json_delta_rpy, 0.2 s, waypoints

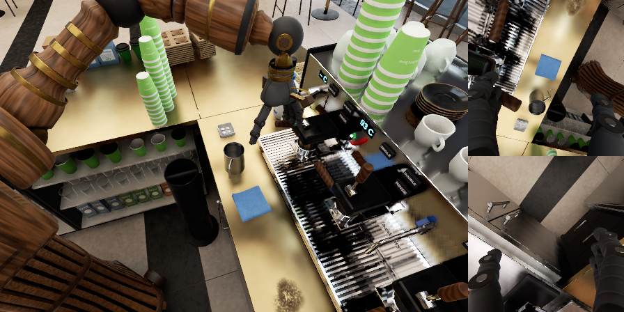R 698 -236 1115, 0 0 -100, 0 100 0, 126, tips 0 -75 145, 23 74 147, 0 74 147, -23 74 147. L 510 623 1288, 8 -16 -98, -43 -90 11, 126, tips 0 76 145, 23 -74 147, 0 -72 147, -23 -75 146. Camera 646 165 1773, -31 53 -79, 88 47 -3

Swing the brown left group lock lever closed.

{"right": {"position": {"x": 0.7, "y": -1.0, "z": -0.4}, "rotation": {"roll": 0.1, "pitch": 0.0, "yaw": 0.0}}, "left": {"position": {"x": 46.0, "y": -9.8, "z": 12.5}, "rotation": {"roll": 0.7, "pitch": -4.7, "yaw": -3.5}, "thumb": {"thumb_x": 0.0, "thumb_y": -0.1, "thumb_z": 0.0}, "middle": {"middle_x": 0.0, "middle_y": -1.0, "middle_z": -1.0}, "ring": {"ring_x": 0.0, "ring_y": 1.6, "ring_z": 0.8}}}
